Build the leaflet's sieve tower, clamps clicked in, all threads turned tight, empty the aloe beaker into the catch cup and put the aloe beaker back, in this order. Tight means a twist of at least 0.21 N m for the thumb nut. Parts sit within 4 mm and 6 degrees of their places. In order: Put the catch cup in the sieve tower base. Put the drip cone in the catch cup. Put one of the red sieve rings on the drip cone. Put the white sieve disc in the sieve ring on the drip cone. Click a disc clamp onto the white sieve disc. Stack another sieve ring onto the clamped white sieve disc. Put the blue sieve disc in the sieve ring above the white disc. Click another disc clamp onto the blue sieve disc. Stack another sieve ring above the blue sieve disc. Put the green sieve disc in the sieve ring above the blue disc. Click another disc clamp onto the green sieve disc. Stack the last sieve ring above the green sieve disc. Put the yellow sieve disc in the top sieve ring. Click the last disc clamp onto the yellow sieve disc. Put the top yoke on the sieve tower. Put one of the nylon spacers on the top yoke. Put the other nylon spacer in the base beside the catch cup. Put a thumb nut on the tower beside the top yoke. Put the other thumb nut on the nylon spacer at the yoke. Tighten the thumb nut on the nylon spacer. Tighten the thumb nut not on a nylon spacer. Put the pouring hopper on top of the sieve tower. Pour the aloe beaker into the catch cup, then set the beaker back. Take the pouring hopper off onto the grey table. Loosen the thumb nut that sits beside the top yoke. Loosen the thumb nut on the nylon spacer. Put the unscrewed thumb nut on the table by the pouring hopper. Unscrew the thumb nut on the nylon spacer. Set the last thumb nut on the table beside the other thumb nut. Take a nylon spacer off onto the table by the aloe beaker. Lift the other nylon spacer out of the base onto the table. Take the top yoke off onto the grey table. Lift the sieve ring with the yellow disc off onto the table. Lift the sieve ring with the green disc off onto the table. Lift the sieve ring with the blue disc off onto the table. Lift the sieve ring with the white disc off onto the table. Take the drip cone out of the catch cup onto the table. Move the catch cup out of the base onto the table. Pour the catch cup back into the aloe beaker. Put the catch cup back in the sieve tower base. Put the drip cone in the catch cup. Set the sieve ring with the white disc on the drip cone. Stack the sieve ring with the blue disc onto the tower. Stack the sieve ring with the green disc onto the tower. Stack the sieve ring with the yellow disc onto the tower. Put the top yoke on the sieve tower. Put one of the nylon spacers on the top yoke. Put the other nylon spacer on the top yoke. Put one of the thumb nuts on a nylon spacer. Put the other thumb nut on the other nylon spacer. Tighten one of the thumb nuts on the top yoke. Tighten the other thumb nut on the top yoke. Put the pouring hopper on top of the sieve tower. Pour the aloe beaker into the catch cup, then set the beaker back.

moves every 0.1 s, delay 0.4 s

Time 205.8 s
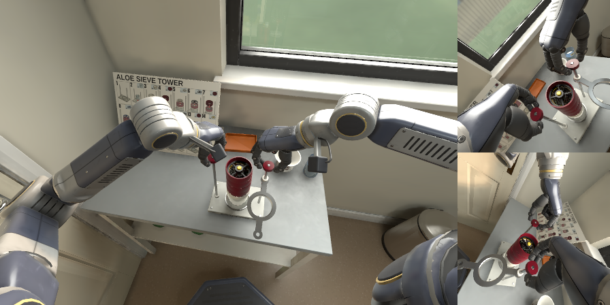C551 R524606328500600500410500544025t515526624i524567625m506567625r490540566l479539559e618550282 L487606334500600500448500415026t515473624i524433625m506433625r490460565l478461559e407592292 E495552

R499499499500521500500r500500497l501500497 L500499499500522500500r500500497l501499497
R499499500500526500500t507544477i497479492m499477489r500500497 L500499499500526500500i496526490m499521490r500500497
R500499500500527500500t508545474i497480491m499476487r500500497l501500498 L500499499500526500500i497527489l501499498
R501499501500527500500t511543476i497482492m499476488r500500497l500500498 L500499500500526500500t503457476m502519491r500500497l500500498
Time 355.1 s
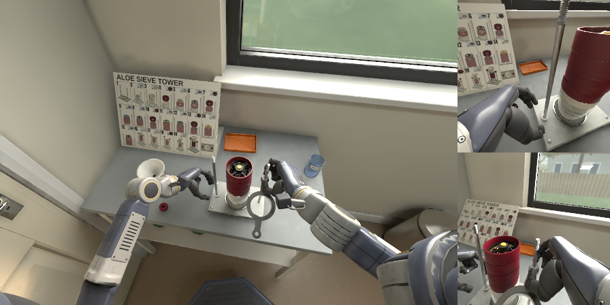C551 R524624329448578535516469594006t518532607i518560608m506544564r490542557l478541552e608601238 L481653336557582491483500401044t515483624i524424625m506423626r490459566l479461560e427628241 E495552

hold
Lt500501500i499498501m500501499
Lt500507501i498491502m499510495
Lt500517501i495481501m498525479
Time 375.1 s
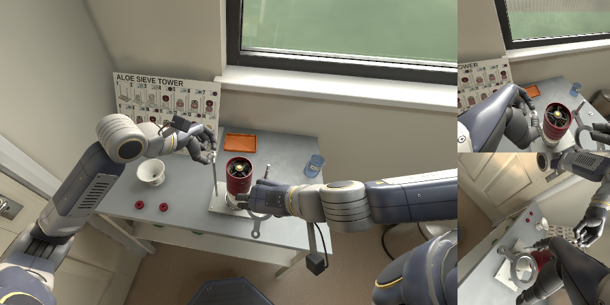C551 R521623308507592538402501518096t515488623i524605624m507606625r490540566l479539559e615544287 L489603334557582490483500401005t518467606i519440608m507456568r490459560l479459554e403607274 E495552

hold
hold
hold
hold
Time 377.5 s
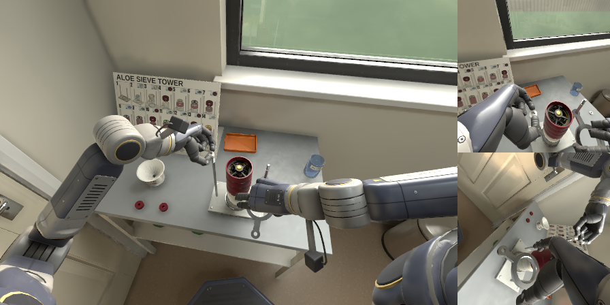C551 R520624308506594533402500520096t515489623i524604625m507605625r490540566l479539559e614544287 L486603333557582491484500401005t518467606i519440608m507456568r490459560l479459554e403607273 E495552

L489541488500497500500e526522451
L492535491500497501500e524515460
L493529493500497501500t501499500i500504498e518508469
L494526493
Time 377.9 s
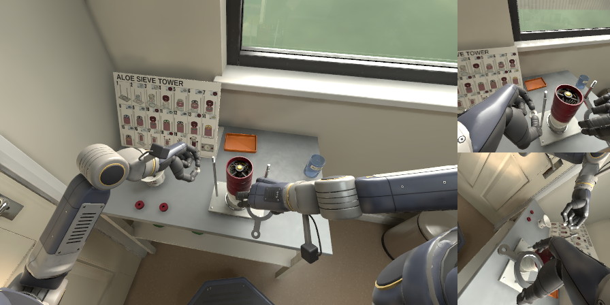C551 R521629310505596529402499522096t515491624i524603625m507603625r490540566l479539559e614546288 L477615327557582493488500401005t518467606i519440608m507456568r490459560l479459554e405616254 E495552

L495527492500498500500e495496478
L494531491500497500500e477486480
L493537490500497500500e464478484
L493542489500497500500e462473489
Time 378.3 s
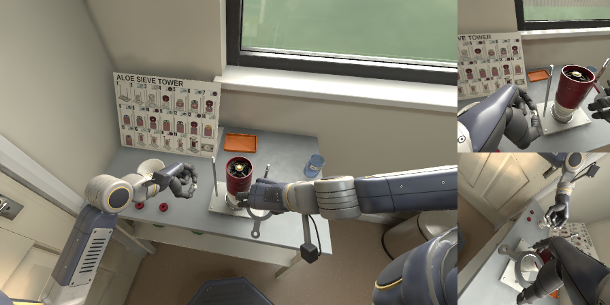C551 R520629310505596529402499522096t515491624i524603625m507603625r490540566l479539559e614546289 L473630324558582496493500400005t518468607i518440608m507456568r490459560l479459554e415624236 E495552

L492545488500496500500e466474495
L492545488500496500500e473478499
L494535491500497500500e482485504
L497522494e489491506
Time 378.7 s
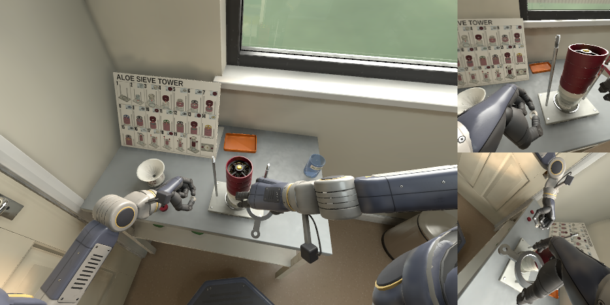C551 R520629310505596529402499522096t515491624i524603625m507603625r490540566l479539559e614546289 L471645321558582498496500400005t519468607i518441608m507456568r490459560l479459554e407618227 E495552

L499510496e495496504
hold
hold
L500499500
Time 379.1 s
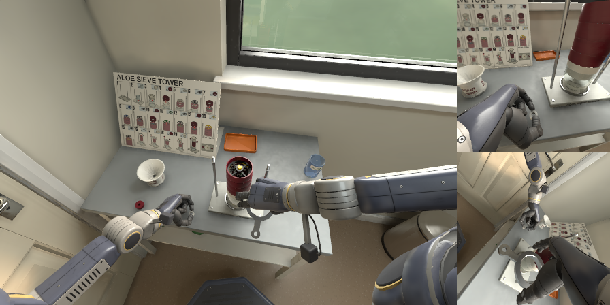C551 R520629310505596529402499522096t515491624i524603625m507603625r490540566l479539559e614546289 L468662317558582501501500400005t519468607i518441608m507456568r490459560l479459554e395609226 E495552

Lt499498498i500502499
hold
hold
R500500500t500511500i500491500m500491500 L500502499
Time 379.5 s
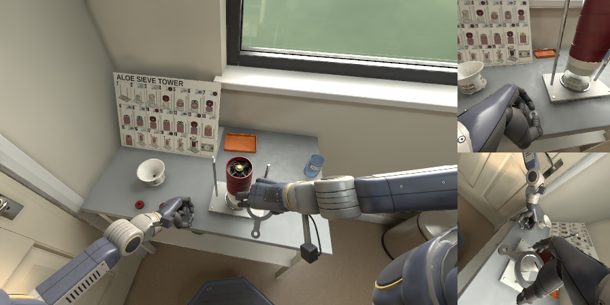C551 R521629310505596529402499522096t515491624i524603625m507603625r490540566l479539559e614546289 L468664316558582501501500400005t519468607i518441608m507456568r490459560l479459554e394608227 E495552

R500501500t500514500i500488500m500487500 L500505499
Rt500512500i500489499m500487500 L500506499
Rt500502500i500496499m500494500 L500506499
Rt500505500i500500501m500499500 L500505499
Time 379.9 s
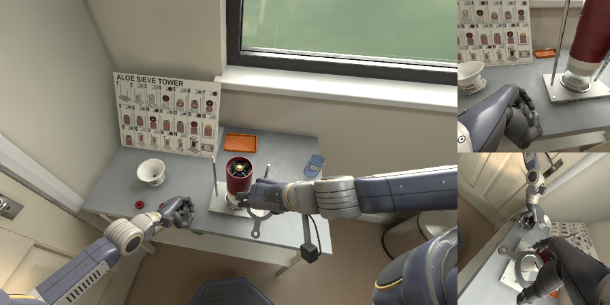C551 R520629310505596529402499522096t515491624i524602625m507602625r490540566l479539559e614546289 L468664316558582501501500400005t518468606i518440608m507456568r490459560l479459554e394608227 E495552

Rt500510501i500499501m500498500r500500497l500500498 L500505499
Rt500511501
Ri499496500m500495500r500500497l501500497 L500502499
Rr500500497
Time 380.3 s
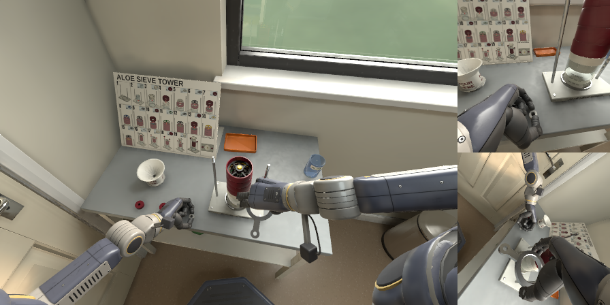C551 R520629310505596529402499521076t515500624i524591625m507592625r490540566l479539559e614546289 L468667316558582501501500400005t518468606i518440608m507456568r490459560l479459554e394608227 E495552

Rr500500497l501501498 Lt499498499i501504498m500500499
Rr500500497l500500498
Lt499497499i501505498m500500498r499499499l500500499
Rr500501497l500500498 Lm500499498r499499498
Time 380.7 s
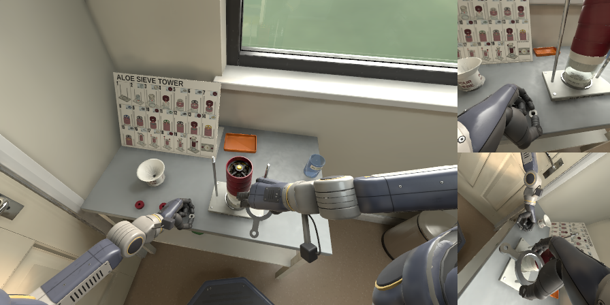C551 R521629310505596529402499522074t516503624i524592625m507593625r490540563l479539557e614546289 L468667316558582501501500400005t519468606i518440608m507456568r490459560l479459554e394608227 E495552

Lm500499498l500500498
hold
Rr499501499l500501499
hold
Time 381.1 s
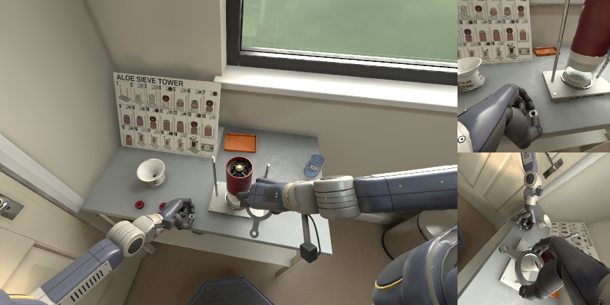C551 R520629310505596529402499522074t516503624i523592625m507593625r490540560l479540555e614546289 L468667316558582501501500400005t519468606i518440608m507456567r490458560l478459554e394608227 E495552

hold
Rt500514500i500494501m500493500r500501500e502503498 Lt499494497i501507497
Rt500521499i500490500m500489499r500501499l500500499e507514492 Lt500491495i502510495m500500499r500499499l500499500
Re510524487 Lt500490495i502511495m500500498l500499499
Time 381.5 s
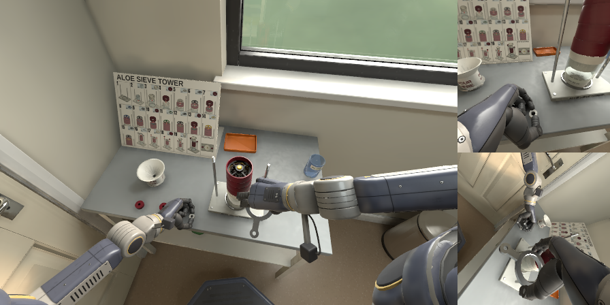C551 R520629310505596529402499522074t516503624i523592625m507593625r490541558l479541553e614546289 L468667316558582501501500400005t518468606i518440608m507455565r490458558l478459552e394608227 E495552

Ri499490500l500501499e510527485 Lr500499498
Rt500521499r500501499e508530484
Rl500501499e507531483
Re505532482
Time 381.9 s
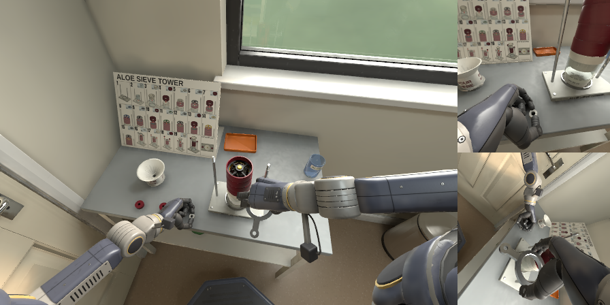C551 R521629310505596529402499522073t516503624i524591625m507592625r490542557l478541552e615549287 L468667316558582501501500400005t519468606i519440608m507455565r490458558l478459552e394608227 E495552

R500499499499500500500e502527485 Lt500494497i501507497
R500498499498500501500e501511492 L500501499t500499499i500501499
R500496499496500501500 L500500499t500501500i500499500
R500495500493500501500 Lt500503501i500497500
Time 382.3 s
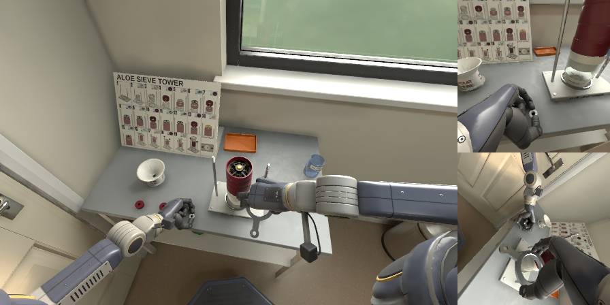C551 R521629310505596529402499522073t516504624i524591625m506592625r490543556l478542551e619562280 L468667316558582501501500400005t519468606i519440608m507455563r490457556l478458551e394608227 E495552

R500493500491500502500 Lt500505501i500496500
R500491500490500503500 Lt499507501i499492500m500500502r500501501l500501501
R500491500490500503500 L500498499t499507499i499492499m500501505r500500503l500500503
R500491501491500503500e500491502 Lm500502507r500502506l500501504
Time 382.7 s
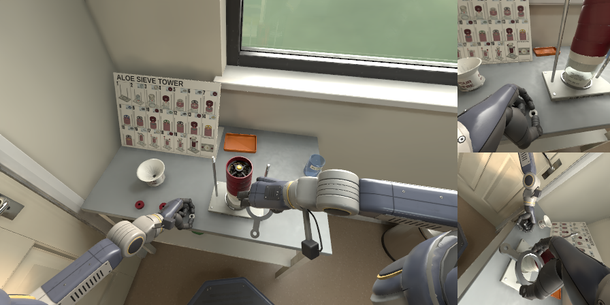C551 R521629310504597524402499522073t516504624i524591625m507592625r490543556l478542551e619568277 L468667316558582501501500400006t519468606i519439608m507455563r490457556l478458551e394608227 E495552

R500491501493500503500 L500497499t499502500i499497500m500501507r500501504
R500490500495500502500 L500495500t499500500m500500506l501502504
R500489499 L499490500r500500502
R500488499499500500500 L499482499l501501503
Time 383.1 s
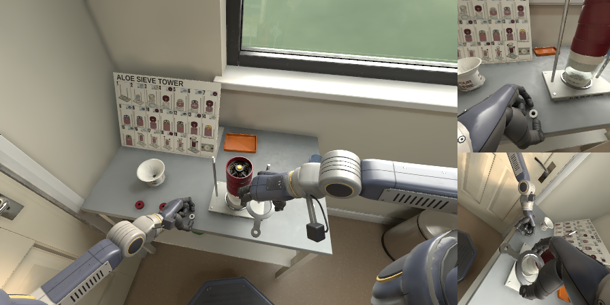C551 R521625310500600509402498522073t516504624i524591625m507592625r490543556l478542551e619558280 L468667316558582501501500400017t518476607i518431608m507456567r490458558l478459553e394608227 E495552

R500486499 L500476499r500500502e492491502
R500485499 L501477499r500500502l500500502e490489506
R500486499 L501482499e492493505
R500488499 L500491499r500500502
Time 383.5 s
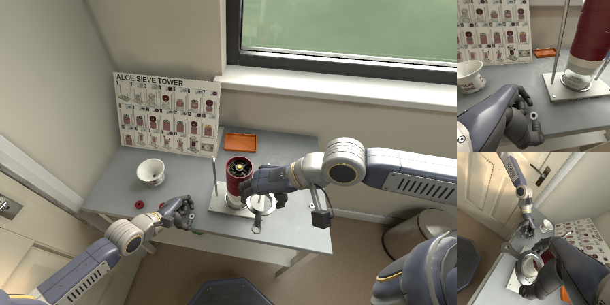C551 R520621310498600503402497522073t516504624i524591625m507592625r490543556l478542551e619556280 L468664316557582501501500400019t517477606i517429608m507457574r490459562l478461557e394608227 E495552

R500491499 Lr500501501l501500500
R500495499 Lr500501501
hold
hold
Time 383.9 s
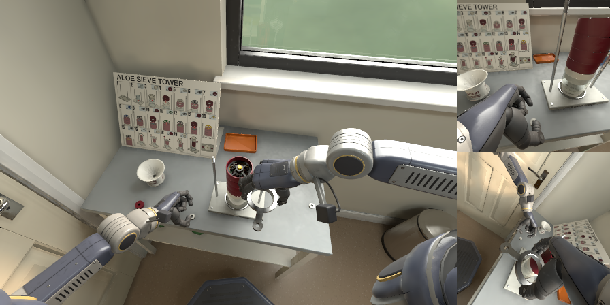C551 R520615310498600503402498522073t516504624i524591625m506592625r490543556l478542551e619553279 L468655316558582501501500400019t517477606i517429608m507457574r490459565l478461559e391605228 E495552

hold
hold
R500497499
R500495499
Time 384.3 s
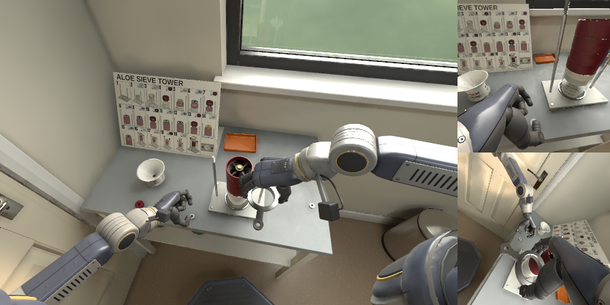C551 R520613310498600503402498522073t516504624i524591625m506592625r490543556l478542551e620552279 L468655316558582501501500400019t517477606i517429608m507457574r490460566l479461559e390604228 E495552

R500493499
R500493499
R500494499
R500494499
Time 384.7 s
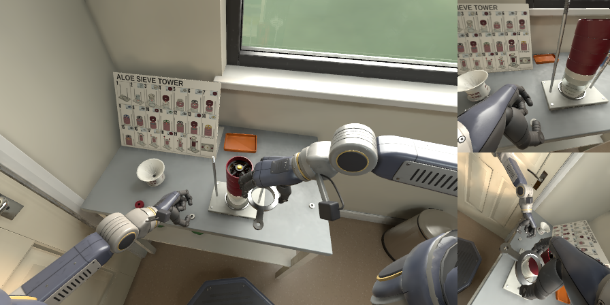C551 R520612310498600503402498522073t516504624i524591625m507592625r490543556l478542551e620552279 L468655316558582501501500400019t517477606i517429608m507457574r490460566l479461559e390604228 E495552

R500494499
R500493499
R499493499
R499493499e499493501
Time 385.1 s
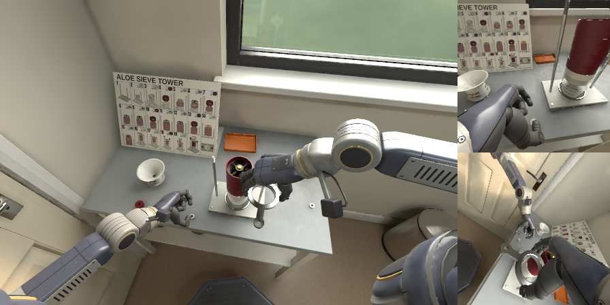C551 R520610310498600503402498522073t516504624i524591625m506592625r490543556l478542551e620551278 L468655316558582501501500400019t517477606i517429608m507457574r490460566l479461559e390604228 E495552

R500493499
R500493499
R500495499
hold
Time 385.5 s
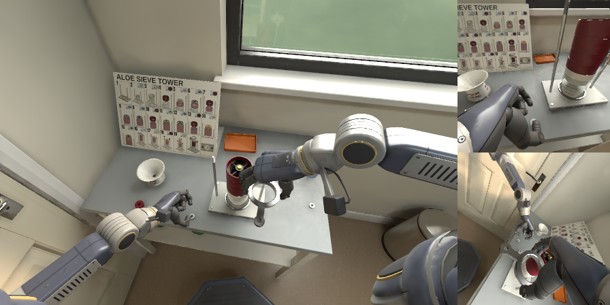C551 R520607310498600502402498522073t516504624i524591625m506592625r490543556l478542551e620550278 L468655316558582501501500400019t517477606i517429608m507457574r490460566l479461559e390604228 E495552

hold
hold
hold
R500496499
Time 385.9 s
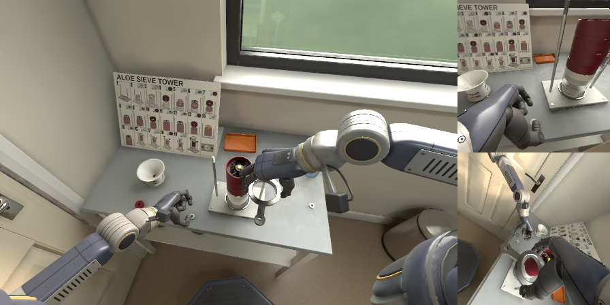C551 R520605310498600503402498522073t516504624i524591625m506592625r490543556l478542551e620548278 L468655316558582501501500400019t517477606i517429608m507457574r490460566l479461559e390604228 E495552

R500491499
R500489499
R500488499
R500488499
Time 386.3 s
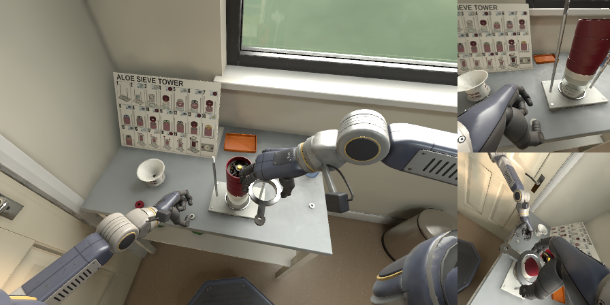C551 R520605310498600503402498522073t516504624i524591625m506592625r490543556l478542551e620548278 L468655316558582501501500400019t517477606i517429608m507457574r490460566l479461559e390604228 E495552

R500488499
R504490498500502500500
R510492497500506500500
R519491495500511500500e508492469
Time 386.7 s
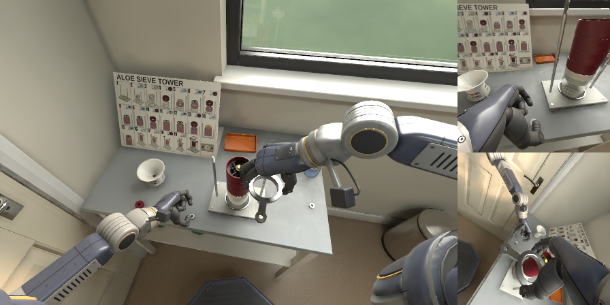C551 R521600310498600503402498522073t515504624i524591625m506592625r490543556l478542551e620547277 L468655316558582501501500400019t517477606i517429608m507457574r490460566l479461559e390604228 E495552

R526490494500515500500e510491456
R531495494500517500500e508497450
R532503495500518500500e505502449
R528515497500518500500e502502455
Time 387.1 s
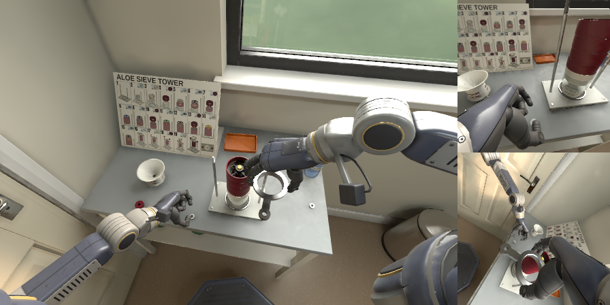C551 R524596309498600503404498528073t515504624i524591625m506592625r490543556l478542551e621546274 L468655316558582501501500400019t517477606i517429608m507457574r490460566l479461559e390604228 E495552

R522524498500518500500
R517527499500517500500
R513527499500516499500
R511526498500514499500
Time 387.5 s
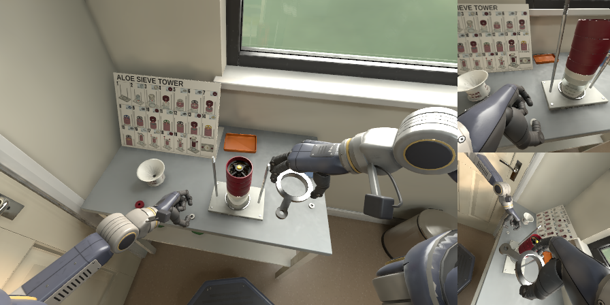C551 R537596308499600503415497552073t515504624i524591625m506592625r490543556l478542551e624544253 L468655316558582501501500400019t517477606i517429608m507457574r490460566l479461559e390604228 E495552

R509524498500513500500
R507522499500512500500
R507522499500512500500
R507522499501513499500
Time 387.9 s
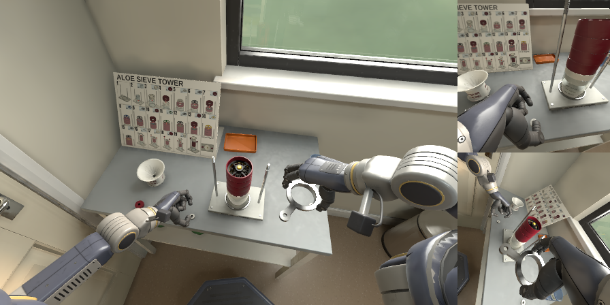C551 R544608308500600503430498572073t515504624i524591625m506592625r490543556l478542551e624545242 L468655316558582501501500400019t517477606i517429608m507457574r490460566l479461559e390604228 E495552

R507523499501513499500e496535492
R506523500500513499500e497530495
R506523500500513499500e496526497 L500499499
R506524500500513500500e494525495
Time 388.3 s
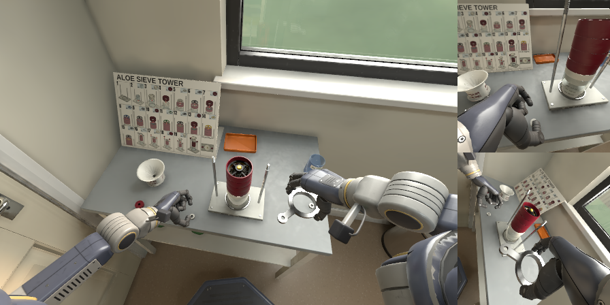C551 R547619307500600502445498584073t515504624i524591625m506592625r490543556l478542551e624554239 L468655316558582501501500400019t517477606i517429608m507457574r490460566l479461559e390604228 E495552

R506525499501513500500e493523495
R505525499501513499500e494522498
R505527500500515499500e494524501
R507530500500516500500e493522501
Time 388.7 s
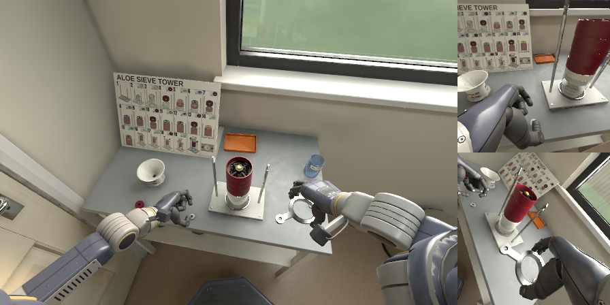C551 R550630308501600502463498593073t515504624i524591625m506592625r490543556l478542551e623568236 L468655316558582501501500400019t517477606i517429608m507457574r490460566l479461559e390604228 E495552

R507533500500517500500e493522503
R507532499500517500500e492521508
R506529500500516500500e493519510
R505522501500513499500e491520503
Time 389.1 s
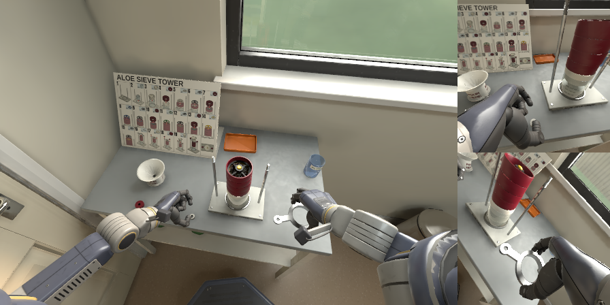C551 R552642308501600502484498599073t515504624i524591625m506592625r490543556l478542551e620578235 L468655316558582501501500400019t517477606i517429608m507457574r490460566l479461559e390604228 E495552

R503514501500508500500e489518494
R502506500500504500500e493510493
Re497503498
hold
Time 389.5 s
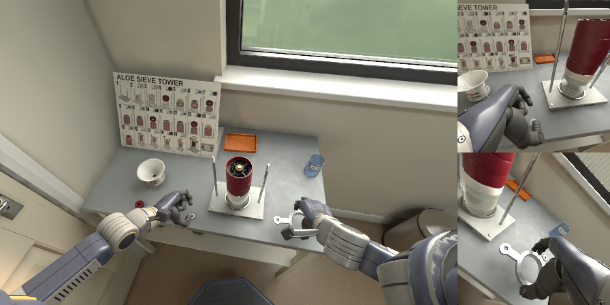C551 R555655308502600502509498600073t515504624i524591625m506592625r490543556l478542551e617587237 L468655316558582501501500400019t517477606i517429608m507457574r490460566l479461559e390605228 E495552

hold
hold
hold
hold
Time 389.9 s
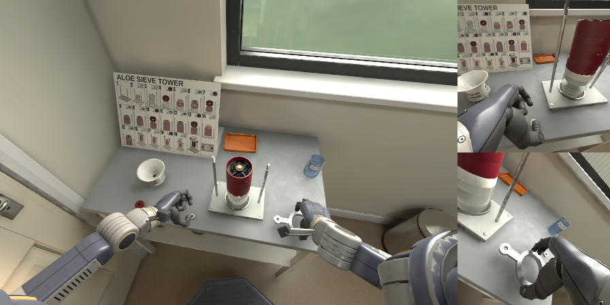C551 R556658309502600502514498599073t515504624i524591625m506592625r490543556l478542551e614592235 L468655316558582501501500400019t517477606i517429608m507457574r490460566l479461559e390604228 E495552

Le509508492
Le518515485
Le522517483
Le524516484
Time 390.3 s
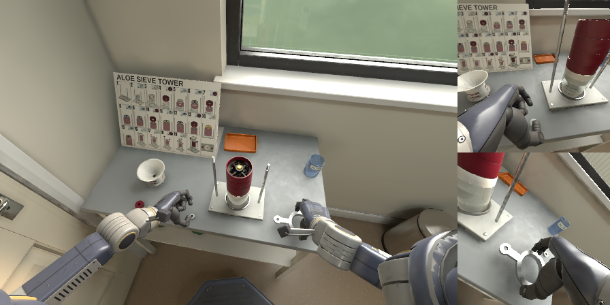C551 R556658309502600502514498599073t515504624i524591625m506592625r490543556l478542551e614592235 L468655316558582501501500400019t517477606i517429608m507457574r490460566l479461559e390604228 E495552

Le522514487
hold
hold
hold
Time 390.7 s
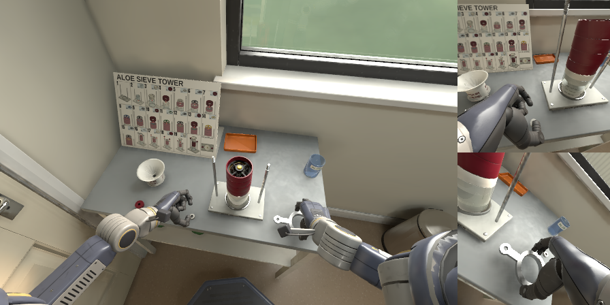C551 R556658309502600502514498599073t515504624i524591625m506592625r490543556l478542551e614592235 L468655316558582501501500400019t517477606i517429608m507457574r490460566l479461559e396609223 E495552

Lt500500501i500500501m500500501
Lt501504507i500494509m499500509
Lt501515515i501482516m498493528
Lt500527517i503471515m498467546
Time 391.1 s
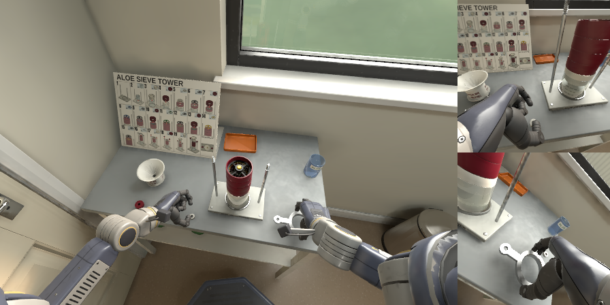C551 R556658309502600502514498599073t515504624i524591625m506592625r490543556l478542551e614592235 L468655316558582501501500400019t517477606i517429608m507457574r490460566l479461559e402613220 E495552

Lt500530510i504472507m500443541
Lt498520502i506484500m500446523
Lt498510498m503468504
Lt498504499m501486500
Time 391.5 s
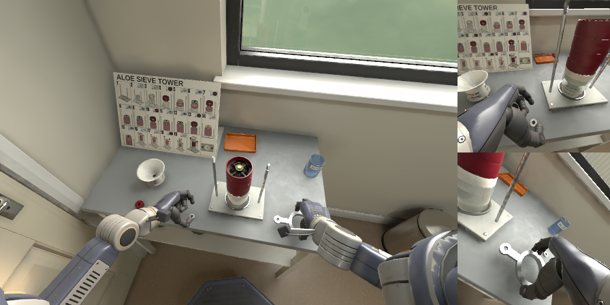C551 R556658309502600502514498599073t515504624i524591625m506592625r490543556l478542551e614592235 L468655316558582501501500400035t518485618i517417621m506455593r490460566l479461559e402613220 E495552

hold
Rt502520499i498490501 Lm500497500
hold
R499501500t501518500i498491501m500491500 L501497501500501501500t500496501i501502500m500505499
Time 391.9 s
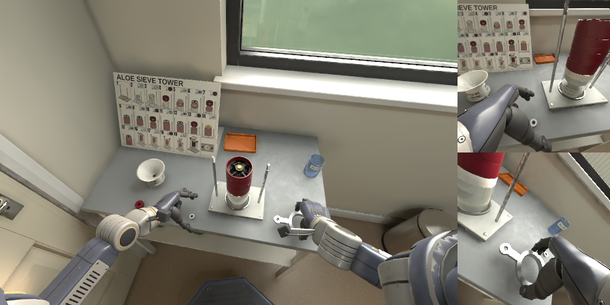C551 R556658309502600502514498599073t515504624i524591625m506592625r490543556l478542551e614592235 L468655316558582501501500400096t516511623i523397625m506398625r490460566l479461559e402613220 E495552

R498503503501501500500t500516500e500503506 L503491504501502503500m500505500e497501510
R498505506t500515500i499492501m500492500e500503511 L506482509502504505500t500495501m500505500e492500522
R499507507501501500500t500514500e501503512 L510473515502507508500t500493501i500497499m500501500e495504534
R499507506500501500500i500493500m501493500e501502512 L513468518503508509500t500499500i500494498m500501500e503509539
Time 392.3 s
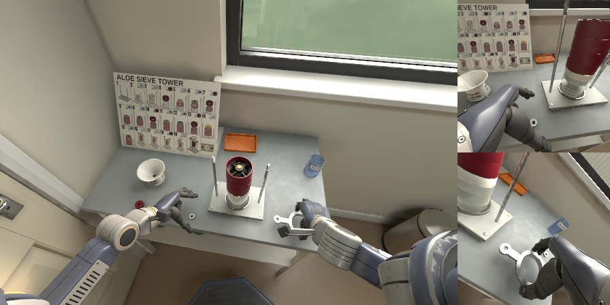C551 R556658309502600502514498599073t516504624i523591626m506592625r490543556l478542551e614592235 L468655316557582501501500400096t515512623i523398625m506394625r490460566l479461559e402613220 E495552

R500508504500501500500t500514500e501501511 L513469517503508509500i500495498
R500507501t500513500e501499508 L512472515502507509500i500498499
Re501499504 L511474513502506508500
Ri499494500 L511474512503506507500i500498499
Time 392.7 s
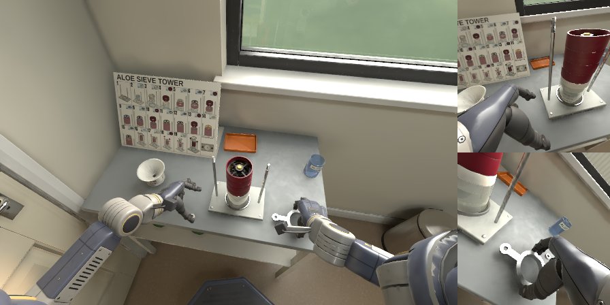C551 R556661311502600503515497599073t516503624i523591626m506592625r490543556l478542551e614593239 L471646322549587498493502400089t515505625i524403627m506399625r490460566l479461559e400614229 E495552

L512473513503507508500i500498499
R500501499 L516470514503508509500i500498499e495478556
L522466515503509510500i500498499e499470564
L528463513503510511500i501493498e507464567
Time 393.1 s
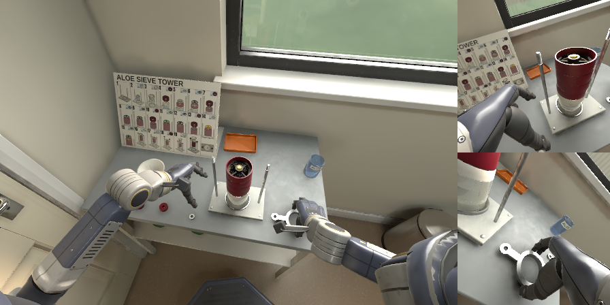C551 R555663312502600503516497599073t515503624i524591626m507592625r490543556l478542551e614593242 L476635328538593496482503402090t515507624i523405627m506399625r490460566l479461559e402616247 E495552

L536463507503511512500i500498499e518460567
L542467499504511513500i501493497
L545476490504511512500i500498499
L540486486503509510500i501493497
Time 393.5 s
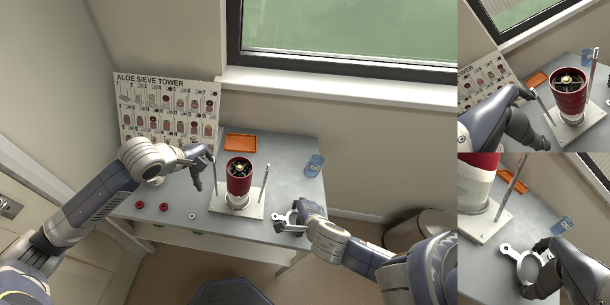C551 R555663312502600503516497599073t515503624i524591625m507592625r490543556l478542551e614593242 L483621335523597496470504405089t515507624i523407628m506399625r490460566l479461559e401607271 E495552

L528494487502506506500i500498499
L516498490501503503500i501493498
L506500495i500498499
Li501493498
